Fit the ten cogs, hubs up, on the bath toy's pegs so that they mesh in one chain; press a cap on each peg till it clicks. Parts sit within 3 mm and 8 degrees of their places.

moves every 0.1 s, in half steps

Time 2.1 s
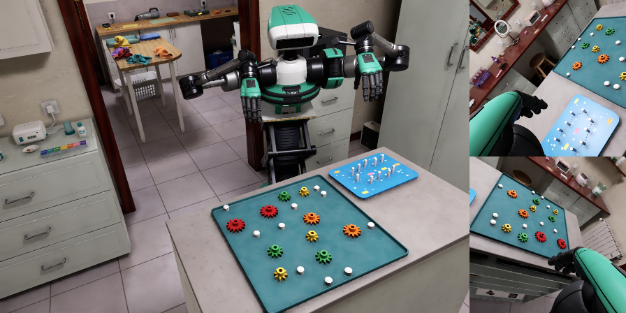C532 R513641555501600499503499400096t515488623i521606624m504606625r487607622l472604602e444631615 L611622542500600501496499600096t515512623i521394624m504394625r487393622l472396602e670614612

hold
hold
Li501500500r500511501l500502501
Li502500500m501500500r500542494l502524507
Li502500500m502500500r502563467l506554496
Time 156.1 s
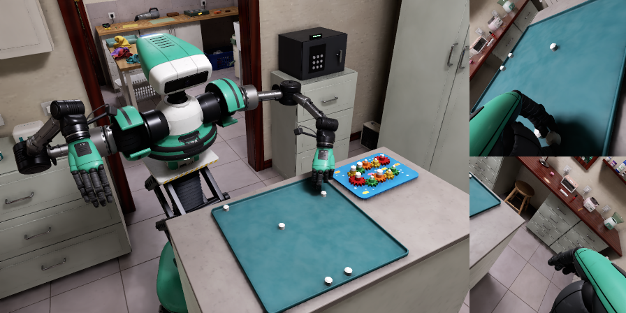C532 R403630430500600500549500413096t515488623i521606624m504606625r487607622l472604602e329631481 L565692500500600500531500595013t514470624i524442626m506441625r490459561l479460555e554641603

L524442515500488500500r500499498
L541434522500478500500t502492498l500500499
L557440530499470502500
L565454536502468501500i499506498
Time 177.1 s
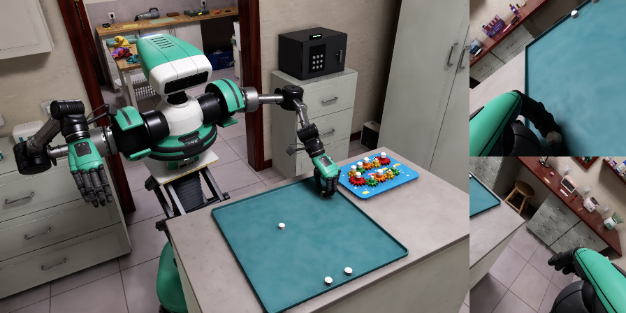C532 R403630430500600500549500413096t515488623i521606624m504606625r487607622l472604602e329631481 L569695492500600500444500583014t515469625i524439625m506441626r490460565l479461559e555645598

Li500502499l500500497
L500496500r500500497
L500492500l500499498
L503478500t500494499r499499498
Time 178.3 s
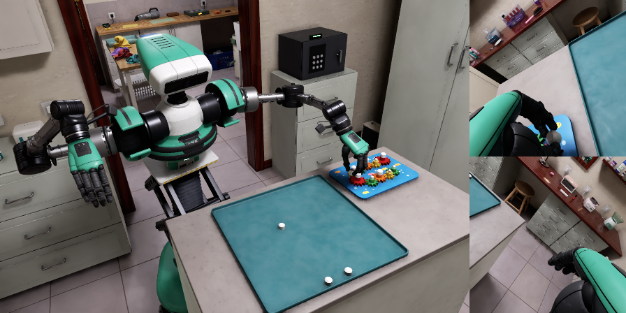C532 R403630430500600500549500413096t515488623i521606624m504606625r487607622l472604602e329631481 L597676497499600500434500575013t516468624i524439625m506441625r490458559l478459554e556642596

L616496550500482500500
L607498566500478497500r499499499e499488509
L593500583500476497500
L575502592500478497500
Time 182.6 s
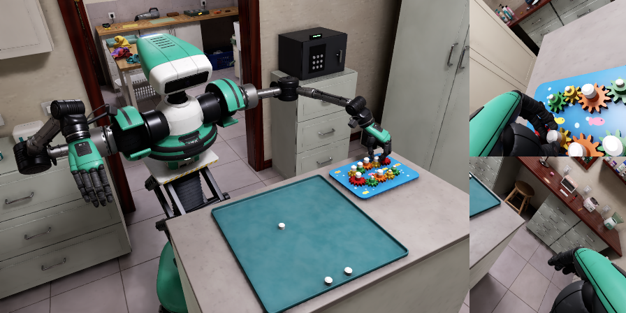C532 R403629430500600500549500413096t515488623i521606624m504606625r487607622l472604602e329631481 L629686530501600501415500553012t516468624i525439625m505442625r490457556l478459551e552638607

L498494499t500501500i500499500m500498500
L497490500t500501500i500498500m500498500
L497476500t500502500m500497500
L497466498t500505500i500495500m500493500r500501501l500501501
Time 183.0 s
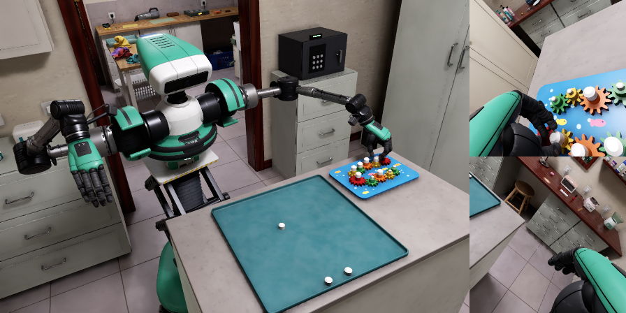C532 R403630430500600500549500413096t515488623i521606624m504606625r487607622l472604602e329631481 L629683530501600501415500553017t516470624i525437625m505438625r490457556l478459551e552638607

L486460475500506500500t499509500i500490500m500489500r500503503
L467464450500512500500i499492500m501491500r500502507l501501505
L448474421502516501500r500501505l501501504
L434484402502520501500t500502500m501498500l501502504
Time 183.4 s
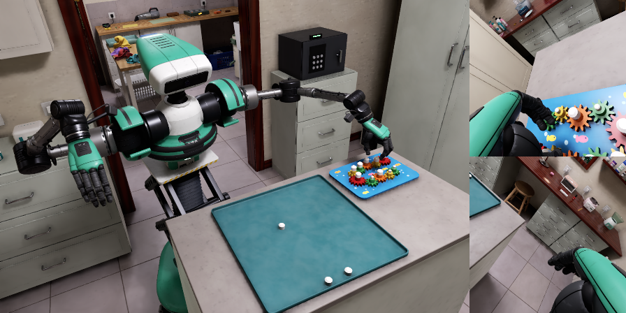C532 R403630430500600500549500413096t515488623i521606624m504606625r487607622l472604602e329631481 L621676518501600501420500561035t515478624i524428625m506428625r490459562l478460555e554639604

L425492391500524500500r500500502l500501504
L420496392500524500500r500500502e514514449
L415498396500524500500r500500502l501500502e513512448
L410500399500524500500r500500502e510512448
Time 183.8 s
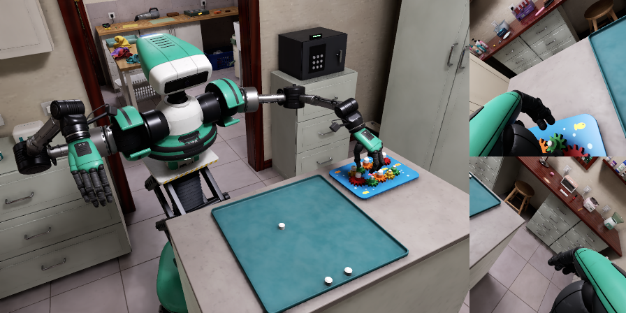C532 R403630430500600500549500413096t515488623i521606624m504606625r487607622l472604602e329631481 L604675496501600501432500574036t515479624i524428625m506428625r490459564l479461559e557642593

L403502405499526502500r500500502
L399498411499526502500l500499501
L393500419499524502500
L388500423500524500500
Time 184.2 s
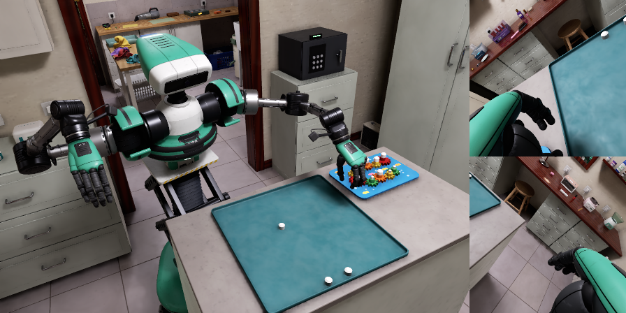C532 R403630430500600500549500413096t515488623i521606624m504606625r487607622l472604602e329631481 L585675480500600501445500583036t515479624i524428625m506428625r490459566l479461560e558646582

L385500431500524500500
L381498436499524502500
L378498443499522502500e495508448
L376500447500522500500e493506444
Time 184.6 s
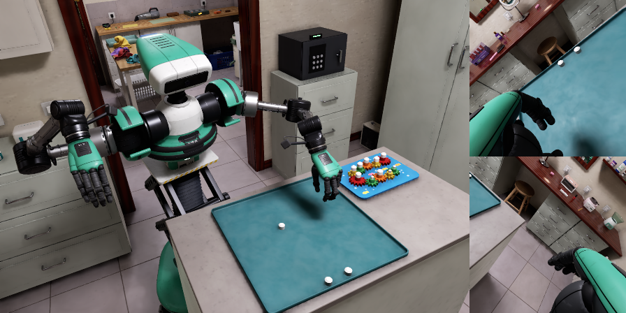C532 R403630430500600500549500413096t515488623i521606624m504606625r487607622l472604602e329631481 L557675465500600501461500592036t515479624i524428625m506428625r490459566l479461560e557648570

L375504451500522500500e490508441
L377510455499522502500e487512442
L392526463499518502500
L410540471500514500500
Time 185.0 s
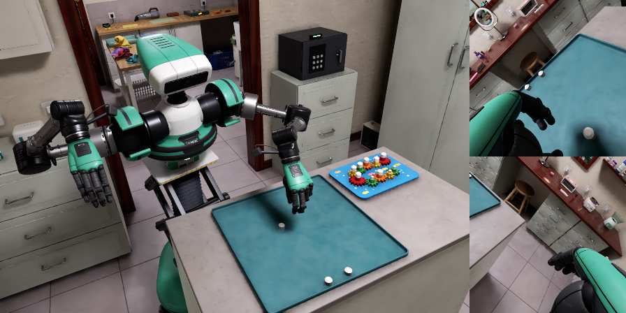C532 R403630430500600500549500413096t515488623i521606624m504606625r487607622l472604602e329631481 L533679456500600500475500597036t515479624i524428625m506428625r490459566l479461560e555651558

L438550481500510500500
L462550488499508502500
L482540495
L493526500
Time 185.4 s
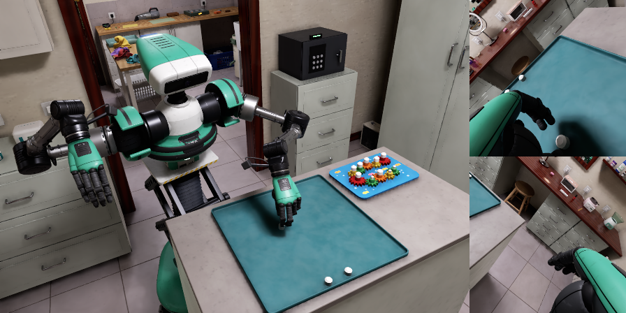C532 R403630430500600500549500413096t515488623i521606624m504606625r487607622l472604602e329631481 L526688453500600500479500598036t515479624i524428625m506428625r490459566l479461560e553656555

L497512500
hold
hold
hold
L502516501t500495500i500505500m500505500
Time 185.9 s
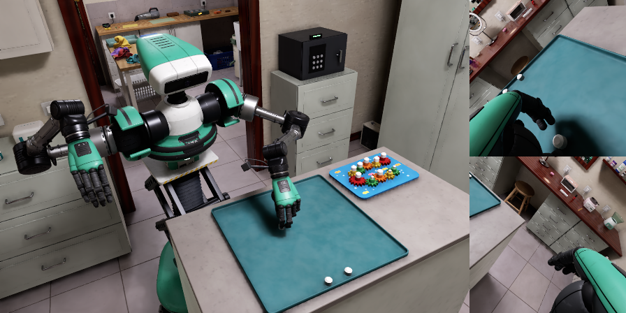C532 R403630430500600500549500413096t515488623i521606624m504606625r487607622l472604602e329631481 L525690453500600500479500598036t515479624i524428625m506428625r490459566l479461560e552656555

L502530501
L500528500t500495500i500505500m500505500
L500516500t500495500i500505500m500505500
Lt500496500i500505500m500505500
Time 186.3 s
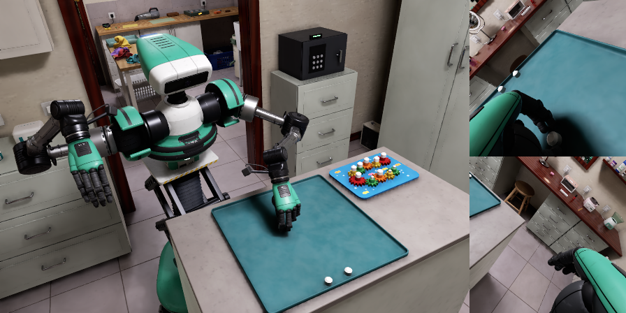C532 R403630430500600500549500413096t515488623i521606624m504606625r487607622l472604602e329631481 L525695453500600500479500598023t515472624i524435625m506434625r490459566l479461560e552658556

Lt500496500i500505500m500505500
Lt500496500i500505500m500505500
L500500500t500495500i500505500m500505500
Lt500499500i500501500m500501500
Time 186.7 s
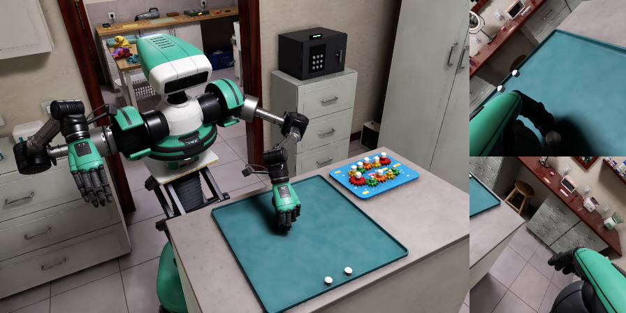C532 R403630430500600500549500413096t515488623i521606624m504606625r487607622l472604602e329631481 L525695453500600500479500598014t515469625i524440626m506440626r490459566l479461560e552659556

Lt500495498i500502499m500502498r500500499l500500499
L500500500t501491497i499503498m500503498r500500497l500500497
Li499503499l501500497
L500498500i499504499m500504499r500500497
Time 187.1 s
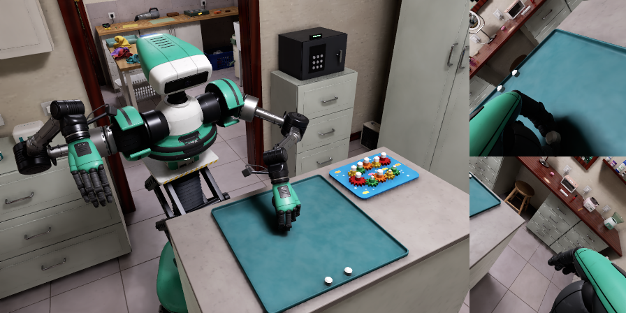C532 R403630430500600500549500413096t515488623i521606624m504606625r487607622l472604602e329631481 L525695453500600500479500598013t515468624i524440625m506439625r490459563l479461557e552659556

L500494500r500500497l501499498
L500486500l500500498
L506468499t500493498r500500497l500500498
L516452499500498500500l500500498
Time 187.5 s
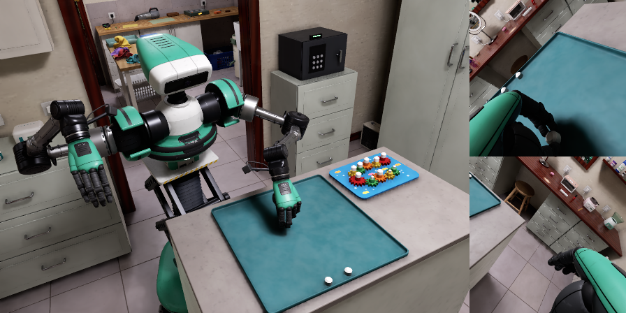C532 R403630430500600500549500413096t515488623i521606624m504606625r487607622l472604602e329631481 L526690453500600500479500598013t515468624i524440625m507440626r490460560l479460555e552658556

L543438498500494500500e510468500
L574432496500492500500r500499498l500499498e512462504
L602438494500488500500
L622454493500486500500
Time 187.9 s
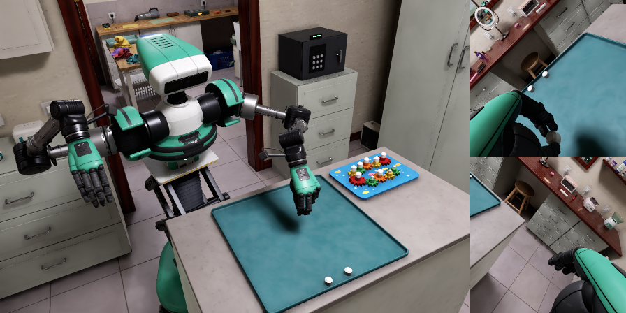C532 R403630430500600500549500413096t515488623i521606624m504606625r487607622l472604602e329631481 L543678452500600500473500596013t515468624i524440625m507440626r490459558l478459552e554651556

L633474499500484500500
L637488504500482500500
L637496514500482500500
L635498524498480499500e505486513
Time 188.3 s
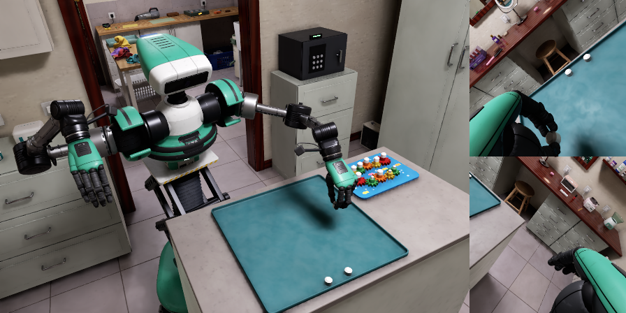C532 R403630430500600500549500413096t515488623i521606624m504606625r487607622l472604602e329631481 L571675453499600501461499592013t515468624i524440625m507440626r490459558l478459552e555648557

L630500541500478497500e508486523
L624500556500478497500e510488531
L612502577500478500500
L599498592498478499500
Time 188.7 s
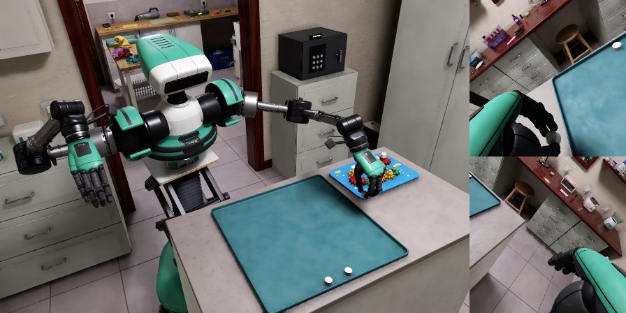C532 R403630430500600500549500413096t515488623i521606624m504606625r487607622l472604602e329631481 L596675466499600500447500585013t515468624i524440625m507440626r490459558l478459552e557646564

L585500609500478497500
L571500614501480498500
L556504611500482500500
L543508599500484500500
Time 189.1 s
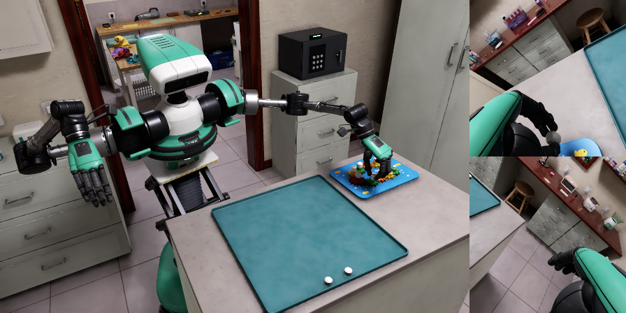C532 R403630430500600500549500413096t515488623i521606624m504606625r487607622l472604602e329631481 L611676490500600500435501576013t515468624i524440625m507440626r490459558l478459552e558645581

L531516581500488500500
L522520562502490501500
L512520538
L506516519
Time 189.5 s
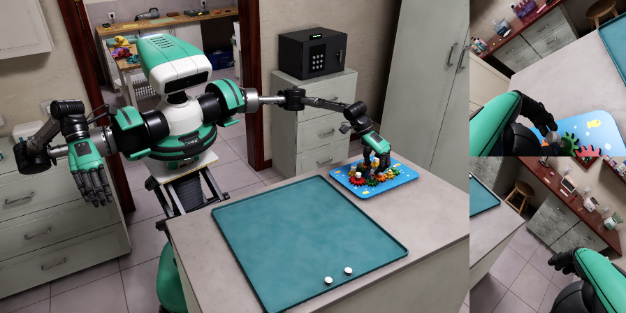C532 R403630430500600500549500413096t515488623i521606624m504606625r487607622l472604602e329631481 L615680501500600500431500572013t515468624i524440625m507440626r490459558l478459552e557644591

L503510507
hold
Lt502493499m499505498r500499500
hold
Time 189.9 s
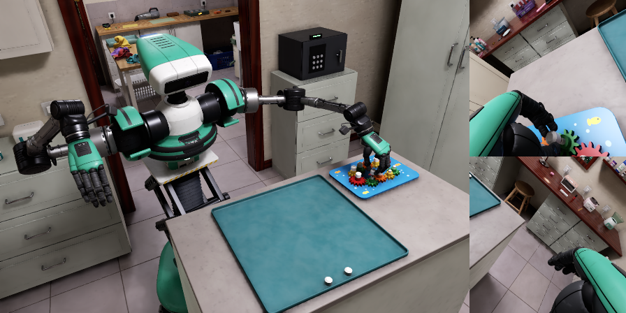C532 R403630430500600500549500413096t515488623i521606624m504606625r487607622l472604602e329631481 L615681501500600500431500572013t516469625i524440625m506440625r490458558l478459552e557644592

L498500499
L498508499
L498516499t500492498m500503499
L498516499
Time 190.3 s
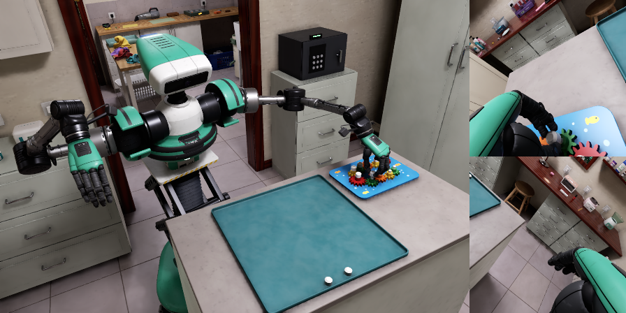C532 R403630430500600500549500413096t515488623i521606624m504606625r487607622l472604602e329631481 L615683501500600500431500572013t516469625i524440625m506441625r490458558l478459552e557645592

L500512500
L500512500
L500512500
hold
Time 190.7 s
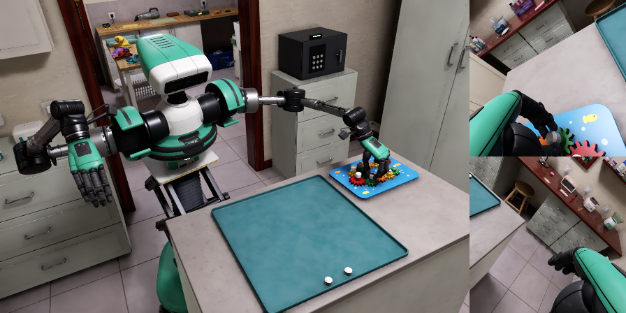C532 R403630430500600500549500413096t515488623i521606624m504606625r487607622l472604602e329631481 L615686501500600500431500572013t516468625i524440625m506440625r490458558l478459552e557645592

hold
hold
L500500500t500490497i499505499m500504498
L499504502t501481494i499509497m500508496
L499510502t502473489i498513495m500512494
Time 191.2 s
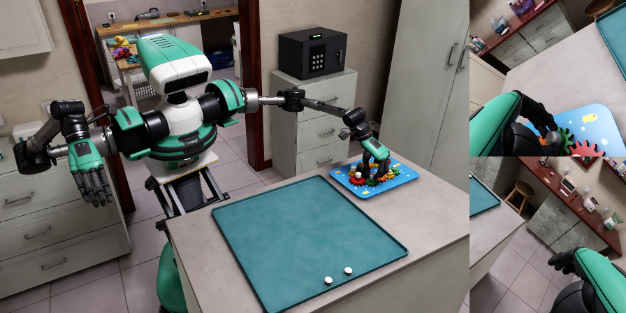C532 R403630430500600500549500413096t515488623i521606624m504606625r487607622l472604602e329631481 L615686501500600500431500572012t515468624i524441626m506440625r490458558l478459552e557645592

L500514500i498513495r499499499l500499499
L500518500t503473489i497513495m500513494
L500520500r500499499e501498498
Lm499513494e501498498
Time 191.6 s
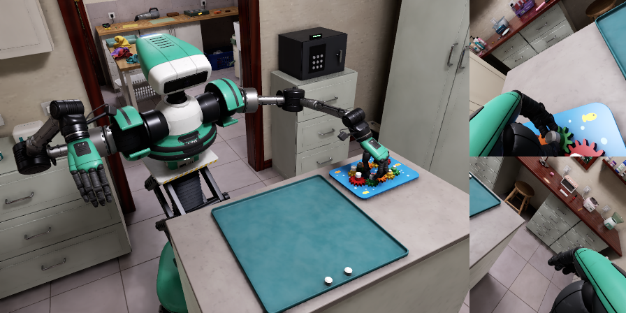C532 R403630430500600499549499413096t515488623i521606624m504606625r487607622l472604602e329631481 L615687501501600500431501572011t515467624i524441625m507441625r490457557l478458552e557645593

hold
L498510499
L500500500
L500496500
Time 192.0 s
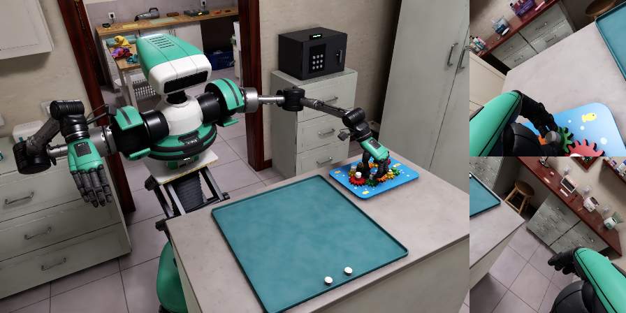C532 R403630430500600500549500413096t515488623i521606624m504606625r487607622l472604602e329631481 L615686501500600500431500572011t515467624i524441625m506441625r490457557l478458551e557645593

L500492500
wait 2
L498496499t502480493i498511496m500510496r500500499
Lt501493498i499504499m500503499
L498494499t500501500i500499500m500499500r500500501
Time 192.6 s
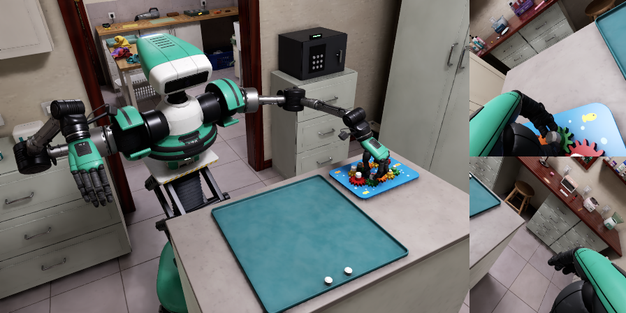C532 R403629430500600500549500413096t515488623i521606624m504606625r487607622l472604602e329631481 L615686501500600500431500572013t515468624i524440626m506440626r490457556l478458551e557645593

L498488499t500501500i500499500r500500501
L498474499t500501500i500498500m500499500
L499462502t500501500i500498500m500498500
L499456502t500505500i500494500m500494500r500501502l500501501
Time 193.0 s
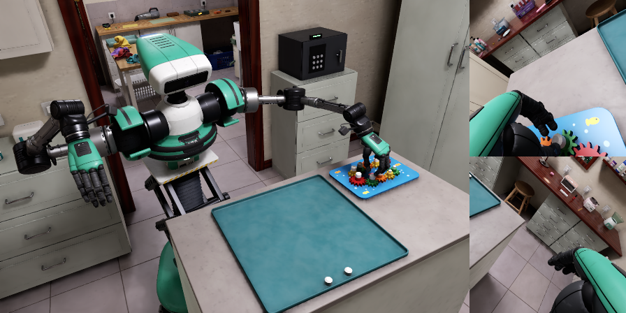C532 R403630430500600500549500413096t515488623i521606624m504606625r487607622l472604602e329631481 L615680501500600500431500572017t515470625i524438626m506437626r490457557l478458551e557644592

L499458502t500510500i500489500m500489500r500500503l501502505
L500472500r500502505l500501503
Lm500495500r500500504
Lr500500502l501502503
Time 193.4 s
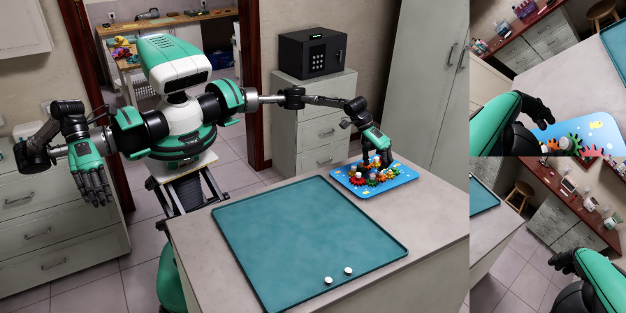C532 R403630430500600500549500413096t515488623i521606624m504606625r487607622l472604602e329631481 L614675501500600500431500572036t515479624i524428626m506428626r490458562l478460555e557643591

Lr500500502
Ll501501503
Lr500500502
Lr500501502 B502498495
